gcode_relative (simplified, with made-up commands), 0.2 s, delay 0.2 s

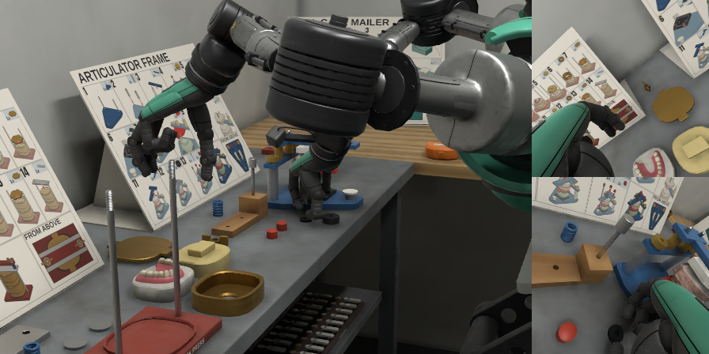R 461 -155 7, 0 0 -100, 67 -74 0, 18, tips 17 24 107, 17 70 108, 6 44 74, -10 40 66, -21 39 59. L 526 183 174, 1 0 -100, -100 1 -1, 73, tips 15 -3 125, 24 -91 126, 6 -91 125, -10 -40 66, -22 -39 60. Base. Camera -30 1198 479, 37 -89 -27, -92 -38 -1

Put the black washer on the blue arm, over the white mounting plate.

T1 G91 G1 X0.0 Y-0.1 Z-1.0 A0.0 B0.0 C0.0 S19.0
T2 G91 G1 X0.0 Y0.0 Z0.0 A0.0 B0.0 C0.0 S73.4
